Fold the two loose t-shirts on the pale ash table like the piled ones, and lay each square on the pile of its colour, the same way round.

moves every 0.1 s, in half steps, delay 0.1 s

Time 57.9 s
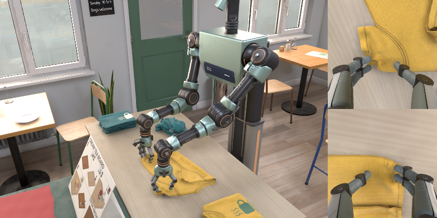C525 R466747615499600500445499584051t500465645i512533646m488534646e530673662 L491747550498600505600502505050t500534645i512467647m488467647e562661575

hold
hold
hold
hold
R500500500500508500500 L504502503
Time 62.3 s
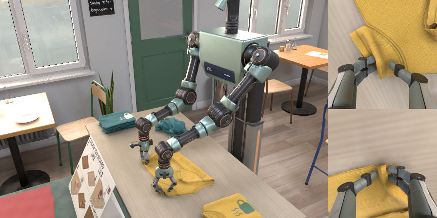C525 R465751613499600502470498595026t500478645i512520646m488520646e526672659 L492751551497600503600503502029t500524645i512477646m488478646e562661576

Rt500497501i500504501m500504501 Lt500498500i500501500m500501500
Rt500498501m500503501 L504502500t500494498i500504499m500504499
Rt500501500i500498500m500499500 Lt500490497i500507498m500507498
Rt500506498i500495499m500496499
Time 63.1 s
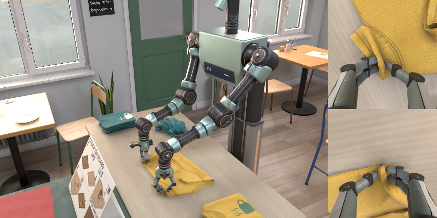C525 R465751613499600502470498595012t500486642i512515644m488516644e526672659 L492751550497600503600503502014t500516644i512484645m488485645e562662576

Rt500502500i500497500m500497500 Lt500501501
R502498499t500498502i500500501m500500501
R502498499t500497503i500502502m500502502 Lm500499501
Rt500497502 Lt500502501i500499501
Rt500497501
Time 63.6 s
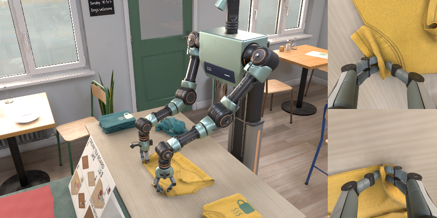C525 R465751613499600502470498595009t500487643i512513645m488513645e526672659 L492751550497600503600503502015t500516644i512484646m488485645e562662576

Rt500498501m500501501 L503500501
Rt500498501
Rt500498501m500502501
Ri500502501
Rt500498501 Lm500499501
Rt500497501i500503501m500503501 L503500501t500502501m500498501
Rt500496501i500505501m500504501 Li500499500
Rt500496501m500504501 Lt500502501
Rt500496501i500505501m500505501 Lt500502501m500497501
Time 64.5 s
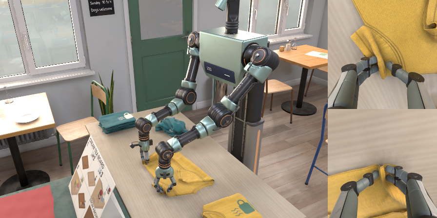C525 R465751613499600502470498595015t500483645i512516646m488516646e526672659 L493751550497600503600503502017t500517645i512483646m488484646e563662576

R503502501t500498501i500502501m500503501 Lt500501501m500499501
Rt500501500i500499500m500500501 Lt500498500i500501500m500501500
Rt500505498i500496499m500497499 L503502501t500495498i500504499m500503499
Rt500508497i500494498m500494498 Lt500494498i500505499m500504499
Lt500496499i500503500m500503500
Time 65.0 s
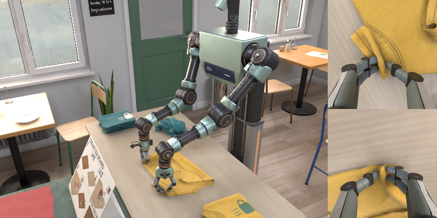C525 R465751613499600502470498595011t500486643i512514645m488515645e526672659 L493751550497600503600503502011t500514644i512485646m488486645e563662576

Rt500503500m500497500 L503500501t500499500i500501500m500501500
R502500499t500505499i500495499m500495499 Lt500497499i500503499m500503500
L505500502
Rt500507498i500494499m500494499 Lt500495499i500504499m500504500
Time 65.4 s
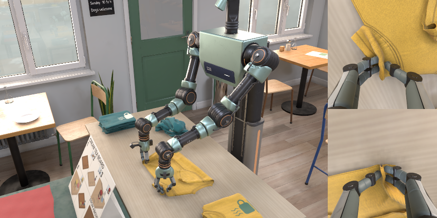C525 R465751613499600502470498595002t500491643i512510644m488510644e526672659 L493751551497600503600503502006t500511643i512487645m488489645e563662576

Rt500506498 Lt500492497i500507498m500506498
R502500499t500505498
Rt500507497i500494498m500494498 Lt500491496i500508497m500508497
R502500499 L504498500i500507498m500506498
Rt500509496i500493498m500493498 Lt500489495i500509497m500508497
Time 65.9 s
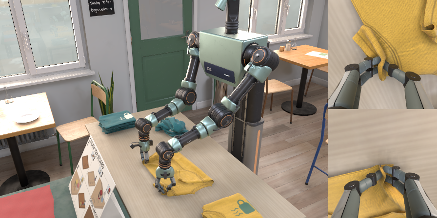C525 R465751613499600502470498595000t500492643i512508644m488508644e526671659 L493751551497600503600502502000t500508643i512491644m488492644e563662576

Rt500513494i500490496m500490496 Lt500486493i500511496m500511496
R502500499i500489496
Rt500517491i500487494m500487494 Lt500483491i500514494m500513494
R502500499i500486494 Lm500514494
R504500498t500517491m500487494 L504500500
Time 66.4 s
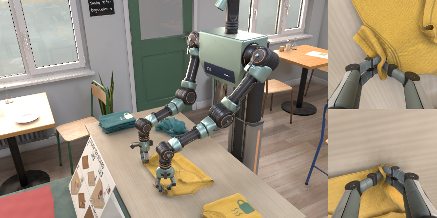C525 R465751612499600502470498595000t500493643i512507644m488507644e526671658 L493751551497600503600503502000t500507643i512491645m488492645e563662577

L507500501t500483491i500515494
R504502498m500486494
R503502496 L507502501
Lt500482490i500515493m500515493
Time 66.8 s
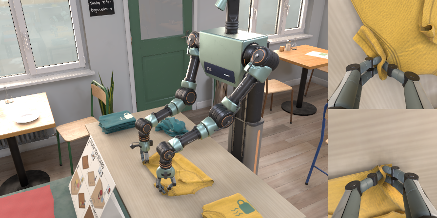C525 R465751612499600502470498595000t500493643i512507645m488507644e526671658 L494751551497600503600503502000t500507643i512492645m488492645e564663577

Ri500486494
L504502500500500500500
hold
Rt500517490
L503502501
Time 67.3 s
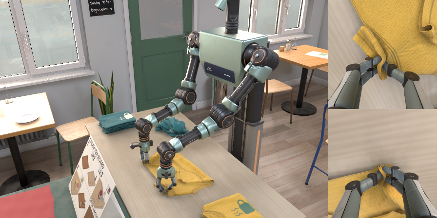C525 R465751612499600502470498595000t500493643i512507645m488507644e526671658 L494751551497600503600503502000t500507643i512492645m488492645e565663577

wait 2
R504500503495500503500 L504498500506500508500
R505494504487500505500 L509490500512500519500
R507488505483500507500 L512484501514498527500
R509484509484502508500i500486493 L513480502511498526500
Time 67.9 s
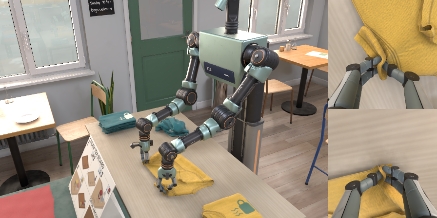C525 R465751612497600496470503595000t500493643i512507645m488507644e530673662 L495750551489599508599511503000t500506643i512492645m488492645e572668578

R510484511484502508500t500518490 L514478504506498524500
R512484510483502511500 L515478508501498520500
R512486510486502512500 L516480509499496519500
R515486510488502511500 L517482511498496517500
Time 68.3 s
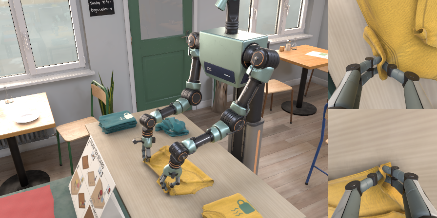C525 R467747613490598485471512595000t500493643i512507645m488507644e538676668 L497746552473596512596526505000t500506643i512492645m488492645e582673583

R515486512488502511500 L522484511498496517500
R518486513488502511500 L523484513498498517500
R518488513486502512500 L525486514498496517500
R518490513486502512500 L524486515498496517500
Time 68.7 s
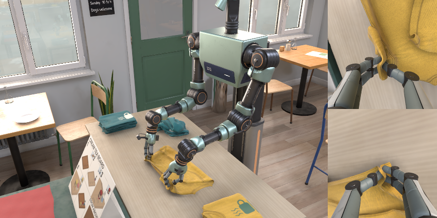C525 R470745615482596477471518594000t500493643i512507645m488507644e547678674 L501743554461592509592538507000t500506643i512492645m488492645e593676590

R519492515486502512500 L525488514498496517500
R519492515488502511500 L525490514498496517500
R519494515489502513500 L526494516497496515500
R519496515489502513500 L525496518496496514500
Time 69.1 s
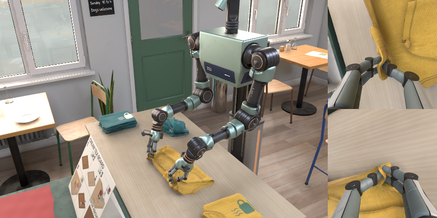C525 R474743618474591468471524593000t500493643i512507644m488507644e556678680 L506741557450587507587549509000t500506643i512491645m488492645e602678596

R521498514488502511500 L525496516496496514500
R521500514489504513500 L525498516497494515500
R519500515491504514500 L524502515497494515500
R518502513491504514500 L524504515498494517500
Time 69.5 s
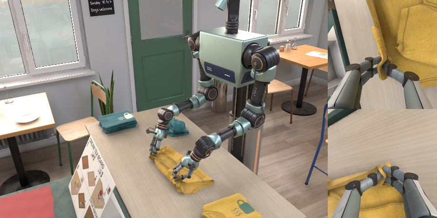C525 R477743620465586462470529591000t500493643i512507644m488507644e564676685 L510740560442581502581558511000t500506643i512491645m488492645e611677602

R517504511489502513500 L523506513495496516500
R516506509488502511500 L520508512494496514500
R515508510488504511500 L518510513493494513500
R513510511489504513500 L515512512493494513500
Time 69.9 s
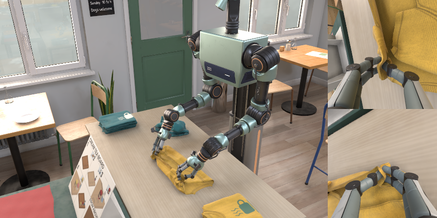C525 R480744622457579456469533589000t500493643i512507644m488507644e570675689 L514742562433574498574567511000t500506643i512491645m488492645e618676606

R512512510490504515500 L515512510494494514500
R510510506491504514500 L511514508497494515500
R509512504491502514500 L510516506496494514500
R506514503491502514500 L506518503493494513500
